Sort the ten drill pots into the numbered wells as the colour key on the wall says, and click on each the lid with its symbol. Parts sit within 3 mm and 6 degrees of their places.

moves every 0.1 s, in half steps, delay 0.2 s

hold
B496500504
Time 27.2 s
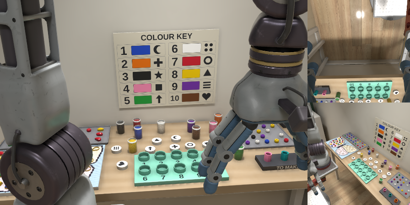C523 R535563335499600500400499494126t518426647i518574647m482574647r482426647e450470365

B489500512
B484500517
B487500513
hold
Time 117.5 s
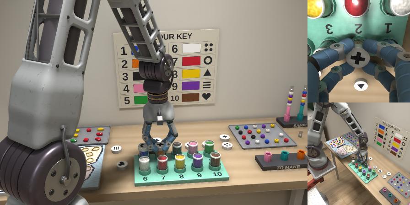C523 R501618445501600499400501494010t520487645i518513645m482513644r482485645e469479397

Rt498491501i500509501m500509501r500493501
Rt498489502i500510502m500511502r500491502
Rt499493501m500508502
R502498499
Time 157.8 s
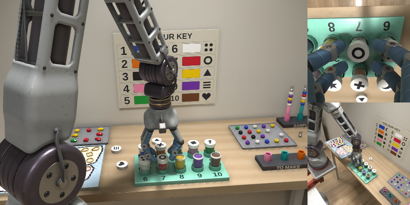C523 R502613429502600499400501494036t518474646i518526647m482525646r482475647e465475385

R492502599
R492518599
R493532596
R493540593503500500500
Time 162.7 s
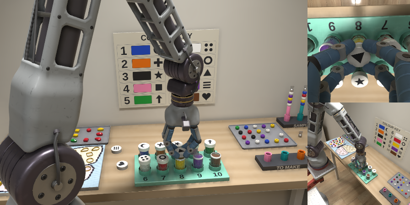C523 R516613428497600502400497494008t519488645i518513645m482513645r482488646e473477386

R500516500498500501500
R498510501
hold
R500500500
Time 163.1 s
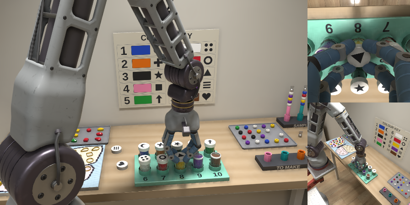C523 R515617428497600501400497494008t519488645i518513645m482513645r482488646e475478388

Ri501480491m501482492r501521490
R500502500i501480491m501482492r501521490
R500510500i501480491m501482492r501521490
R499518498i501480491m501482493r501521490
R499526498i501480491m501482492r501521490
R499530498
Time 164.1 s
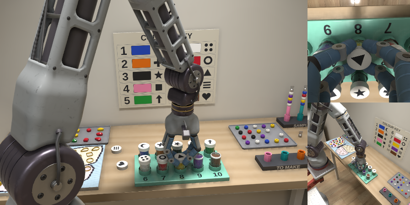C523 R516619428497600502400497494007t520490644i518512645m482512644r482489644e477479390

R500496500t499504498i500488495m500489496r500513495
R500496500t499495501i500501500m500501500r500499500
R500496500t499488502i500510501m500510502r500490501
Rt499488502i500511502m500511502r500489501
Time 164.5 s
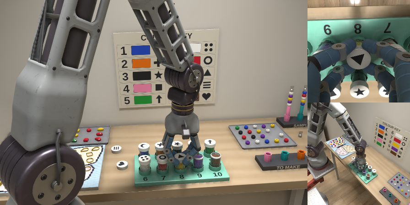C523 R515618428497600501400497494007t520489644i518512645m482512645r482488645e477479389

R500496500t498489502i500511501m500512502r500489501
Rt499496501i500505501m500505501r500495501
Rt499500500i500501500m500501500r500499500
Rr500501500
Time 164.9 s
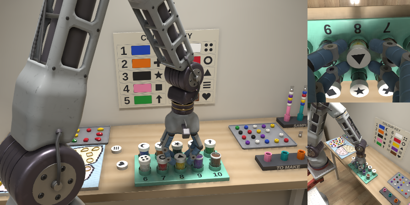C523 R515618428497600501400497494032t519476647i518523646m482523647r482477646e476479389

Rt500501500
R500498500t500498500i500502500m500502500r500498500
R500488500500508500500t500497500i500503500m500503500r500497500
R498472501500520500500
R492448506500530500500
R481434511500536500500
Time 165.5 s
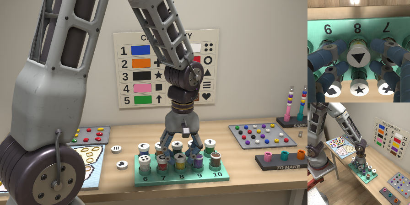C523 R515617428497600501400497495033t518476647i518524647m482524647r482476647e476478388

R459444525500538500500
R441468537500540500500
R429490546498540501500
R429502548498540501500
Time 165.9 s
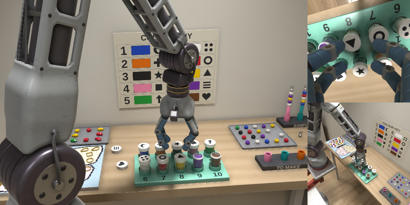C523 R511605431498600502402497520037t518474647i518527647m482526647r482474647e467474382

R427512550498538501500
R426518548500538500500
R427520545500540500500
R428520547500540500500
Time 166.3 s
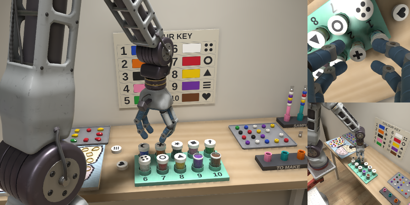C523 R497605440498600501412498547037t518474647i518527647m482526647r482474647e462474385

R429522546500540500500
R429526546501540502500
R429528546501540502500
R431532544498540501500
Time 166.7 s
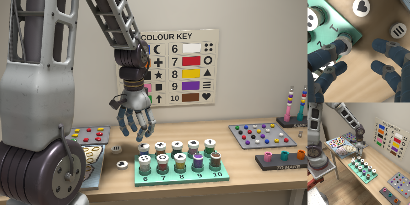C523 R482609450500600500428500570037t518474647i518527647m482526647r482474647e458475392

R442538539500540500500
R455542530501538502500
R473540517501534502500
R489532508500526500500
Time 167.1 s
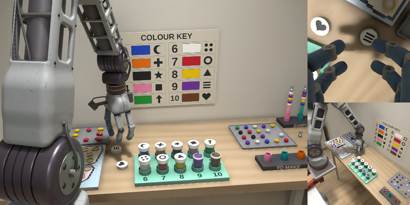C523 R468616459500600500451500587037t518474647i518527647m482526647r482474647e455479402

R498518501500514500500
hold
R502500499
hold
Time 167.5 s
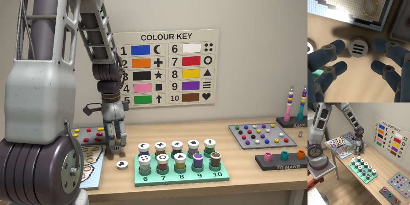C523 R464623461500600500468500595037t518474647i518527647m482526647r482474647e454482408

R500504500t500502500i500498500m500498500r500502500
R500520500t500505500i500495500m500495500r500505500
R502536499
R502536499t500505500i500495500m500495500r500505500
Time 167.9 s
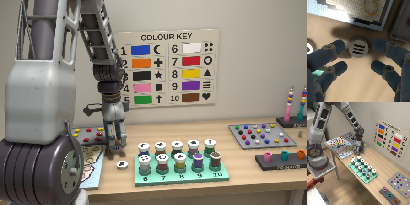C523 R464623461500600500468500595035t518475647i518526647m482526647r482474647e455482409

R500524500t500505500i500495500m500495500r500505500
R500512500t500505500i500495500m500495500r500505500
Rt500505500i500495500m500495500r500505500
R500504500t500505500i500495500m500495500r500505500
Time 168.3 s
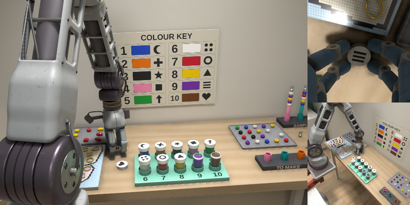C523 R465629461500600500468500595023t518481647i518520646m482520647r482480646e456485414

Rt500505500i500495500m500495500r500505500
Rt501500500i500495500m500499500r500505500
Rt500502499i500497499m500497499r500503499
Rt500507497i500491496m500490496r500508496
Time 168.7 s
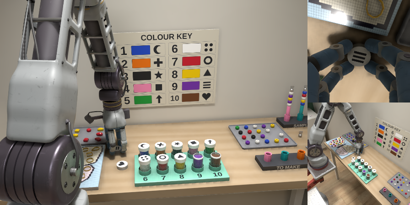C523 R465629461500600500468500595016t518484647i518516647m482516647r482485647e456485414

Rt500511496i500486494m500484494r500514494
R500500500t500512495i500484493m500483493r500516493
R502484499500492500500i500485494m500485494
R508462497500480500500
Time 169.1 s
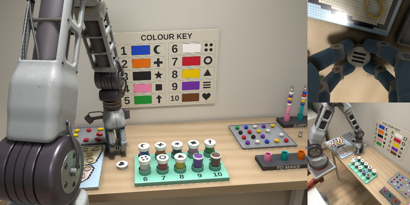C523 R465630461500600500468500595013t519486646i518514646m482513646r482487646e456485414

R522440489502470499500
R538432480502464499500
R553436472502462499500
R566448468500462500500
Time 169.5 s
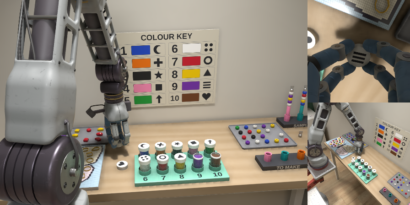C523 R468621460500600501454500589011t519487646i518514646m482512646r482487646e455481408

R574462462500460500500
R578472461500460500500
R580480460500460497500
R580484460500460497500
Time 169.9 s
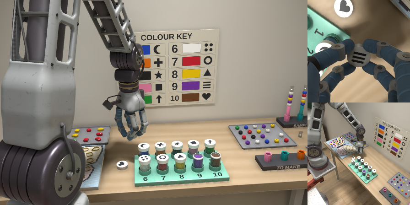C523 R481611453499600502431498572011t519487646i518514646m482512646r482487646e458476395

R580490460500460497500
R581494459502460499500
R581498459500460500500
R581502459499462498500
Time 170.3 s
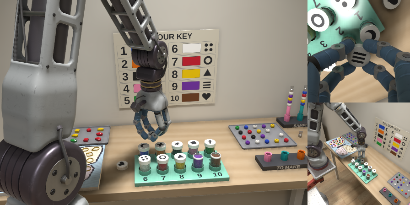C523 R498608444499600503413498550011t519487646i518514646m482512646r482487646e463475389

R581506459500460497500
R581506459500460497500
R574508462500460497500
R564510466499462498500
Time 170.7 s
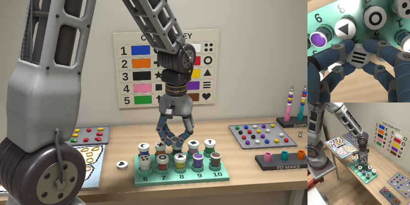C523 R515608436499600503403498523011t519487646i518514646m482512646r482487646e470476387

R550510474500466500500
R534510483500474500500
R517506493500486497500
hold
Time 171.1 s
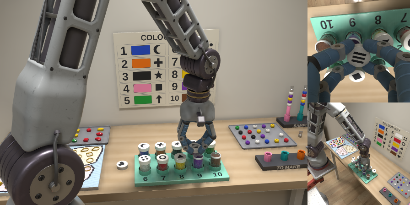C523 R527610429497600503400498498011t519487646i518514646m482512646r482487646e477478386

R500500500t499509496i501486494m501486494r501514494
Ri501486494m501486494r501514494
R500502500498500501500t499511496i501483493m501484493r501517493
R498508501493500500500t499513494i501480491m501481491r501520491
R500516503488500501500i501480490m501480490r501520490
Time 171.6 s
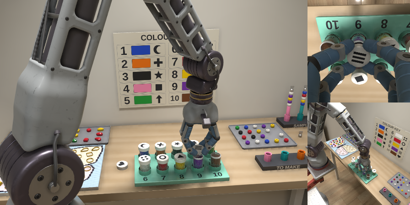C523 R528611429499600503400499494011t519487646i518514646m482512646r482487646e479478387

R500520503490500500500t499513494i501480491m501480490r501520491
R500520500i501480491m501480491r501520491
R499518498i502480491m502481491r502520491
R500518500i502480491m502481491r502520491
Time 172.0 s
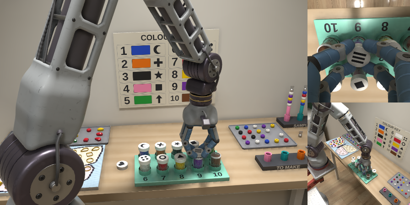C523 R528614429498600497400498494010t519488645i518513645m482512645r482488645e481480390

Ri502480491m502481491r502520490
Ri502480491m502481491r502520490
Ri502480491m502481491r502520490
Rt498513494i502480491m502481491r502520491
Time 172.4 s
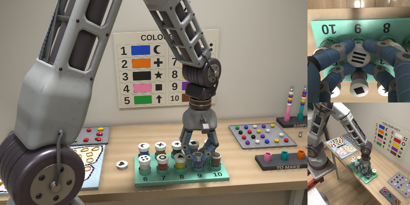C523 R528617429498600497400498494010t519488645i518513645m482512645r482488645e483481391

R500502500i502480491m502481491r502520491
R499510498i502480491m502481491r502520491
R499520498i502480491m502481491r502520491
R499524498i502480491m502481491r502520490
R499530498t500513494r500519491
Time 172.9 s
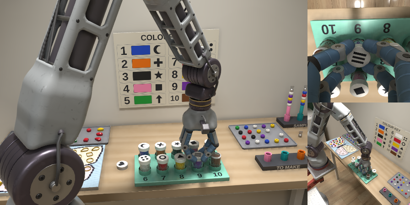C523 R528617429498600497400498494010t519488645i518513645m482512645r482488645e483482392

hold
hold
hold
R499508498t499506498i500489496m500491497r500509497
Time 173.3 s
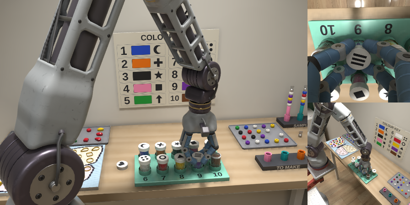C523 R528619429499600497400499494009t520488645i518513645m482510644r482490644e484482392

R499500498t499500500i500499500m500500501r500501500
R499498498t500499500i500501500r500500499
R500496500m500501500r500500499
R500496500t500500499m500501499r500500499
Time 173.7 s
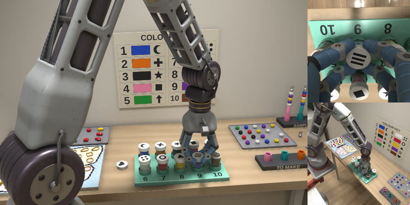C523 R528619429499600497400498494011t521488645i518514645m482510644r482489645e483482392

R502496499t499499500i500500499
Rt499495500i500504500m500506500r500496500
R500498500t498492500i500507500m500510501r500491501
Rt498490501i500508501m500512502r500489502
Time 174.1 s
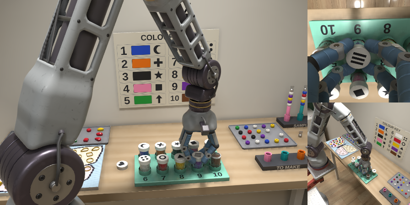C523 R528618429498600497400498494014t521486645i518516646m482512644r482487644e483482392

Rt498494501i500505501m500508502r500491502
Ri500503501
R500494500500506500500t500497501i500503501m500504501r500496501
R500484500500514500500i500503500
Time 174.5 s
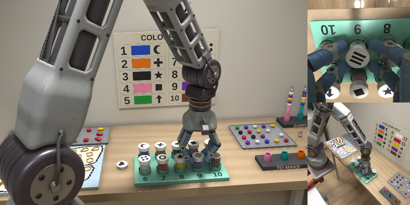C523 R528618429498600497400498494031t519476646i518523646m482522646r482478646e483482392

R496466501500524500500
R488448501500532500500t500499500
R472448505502536499500
R454462508502538499500
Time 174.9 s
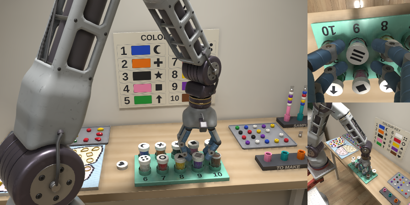C523 R528614429498600497400498504036t519474647i518526647m482526647r482474646e481480390

R441480510500538500500
R435490512500536500500
R432498512500536500500
R434502510500536500500
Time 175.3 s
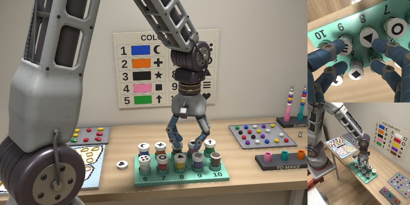C523 R521606430499600498404499527037t519473647i518526646m482526647r482474647e472476385

R434506510501536502500
R434508510501536502500
R434508510502538499500
R434510510502538499500
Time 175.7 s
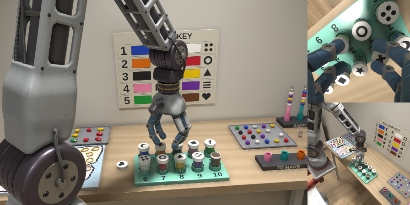C523 R506606433499600498415500553037t519473647i518527646m482526647r482474647e465474384

R434512510501536502500
R435514512501536502500
R435516512500536500500
R435518512500536500500
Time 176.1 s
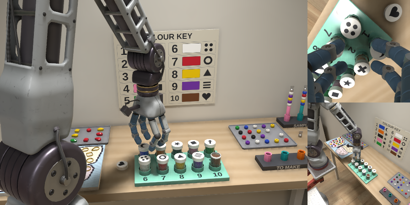C523 R492608435499600499433500574037t519473647i518527646m482526647r482474647e460473383

R439524511501538502500
R443530509501538502500
R453538507500536500500
R469544505502536499500
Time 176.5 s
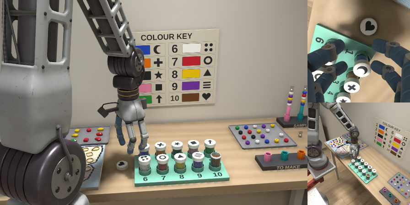C523 R479612437500600499454500589037t519473647i518527646m482526647r482474647e456473385

R485542503503532500500
R494532502501526502500
R498518501500516500500
R500508500500508500500
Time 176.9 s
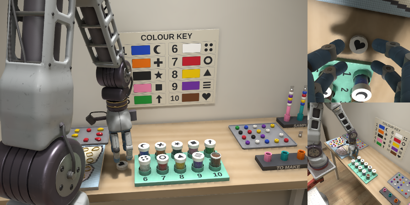C523 R472620438500600500478500598037t519473647i518527646m482526647r482474647e457476393

hold
hold
R500518497t500501500m500499500r500501500
R502536496t500505500i500496500m500496500r500504500
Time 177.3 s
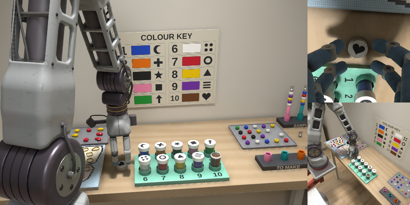C523 R471623438500600500486500599037t519473647i518527646m482526647r482474647e457477396

R503538498i500495500m500495500r500505500
R502524499t500505500m500495500r500505500
R500512500t500505500i500495500m500495500r500505500
Rt500505500i500495500m500495500r500505500
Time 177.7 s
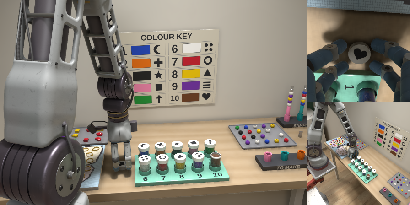C523 R472628438500600500486500599031t519477647i518524646m482523647r482477647e459479401

Rt500505500m500495500
Rt500505500i500495500m500495500r500505500
Rt500506500i500495500m500495500r500505500
Ri500495500m500495500r500505500
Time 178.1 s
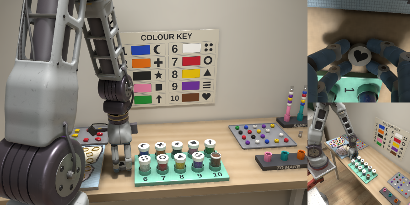C523 R472629438500600500485500599022t519481647i518519646m482518647r482482646e460479402

Rt500506500i500501500m500495500r500500499
Rt500504498i500495498m500495498r500505498
R500504503502498499500t500508496i500489495m500489495r500511495
R501488502502492499500t500512494i500482492m500484492r500517493
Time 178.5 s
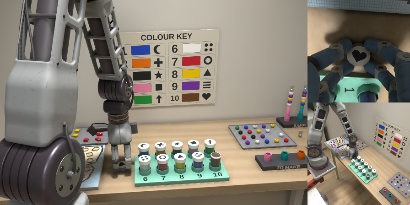C523 R472629438500600499485501599016t519484647i518516647m482515647r482485647e460479402

R504468499502482499500i500483493
R512446499500474500500m500488495r500513495
R522434499500468500500i500485494m500491497r500511496
R534430496500464500500
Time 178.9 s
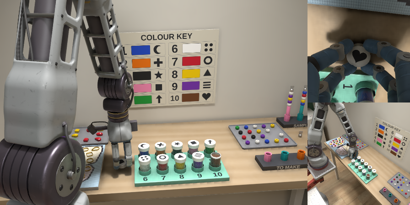C523 R472628438500600500481500598013t519486646i518514646m482510645r482489645e459478399

R544436493499462498500i500484494m500494498r500509497
R554448493499462498500
R563456492499464498500
R569464493500464500500
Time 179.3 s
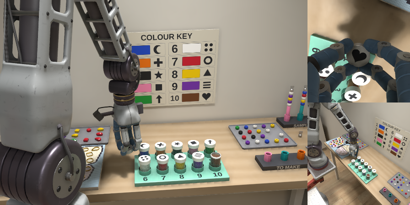C523 R478613437500600500456500590013t520486646i518515646m482508644r482491644e456473386

R572470490500464500500
R575478491500464497500
R575484491500464497500
R576490493499462498500
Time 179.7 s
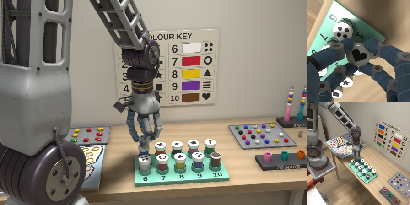C523 R492605435499600500434499575013t520486646i518515646m482508644r482491645e458473381

R577494491499462498500t498511496i501483493m501494498r501508497
R579498490499462498500
R576502490499464498500
R577506491499464498500i501482492m501494497r501508496
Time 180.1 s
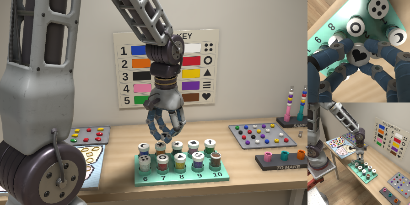C523 R508602434500600501416500555014t520486646i518515646m482508644r482491645e464473381

R577508491500464497500
R577512491500464497500i501482492m501494497r501508496
R575516491499464498500i501482492m501495498r501508497
R567522491499462498500i501482492m501495498r501508497
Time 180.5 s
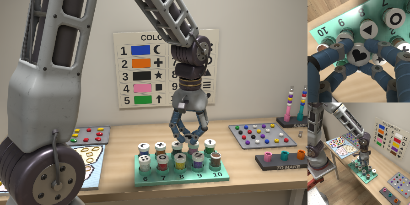C523 R524603432500600501405500531014t520486646i518515646m482508644r482491645e472476384

R556526492500464500500i501482492m501495498r501507497
R538524495502470499500t498511495i501482492m502495498r502508496
R523522498500476497500i502482492m502495498r502508496
R510512500500486497500i502482492m502495498r502508497
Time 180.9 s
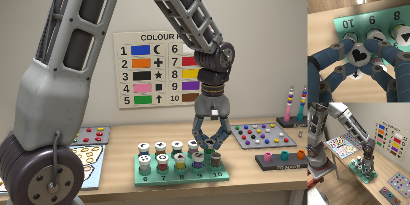C523 R538608430500600501400500505013t520486646i518515646m482508644r482491645e482480388

Ri502482492m502495498r502507497
R500500500500500500500i502482492m502495498r502507497
Ri502482492m502495498r502508497
R498500501497500500500t498514494i502479491m502492497r502510496
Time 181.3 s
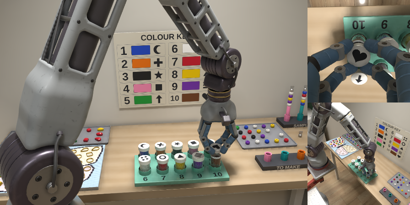C523 R541611429501600501400501494014t519486646i518515646m482508645r482491645e485482389

R497504502488500494500t498516493i502476489m502489495r502513494
R496508505476500487500i502476488m502488495r502514494
R496512505472500485500i502476488m502489495r502513494
R498512504475502486500i502476488m502489495r502512495
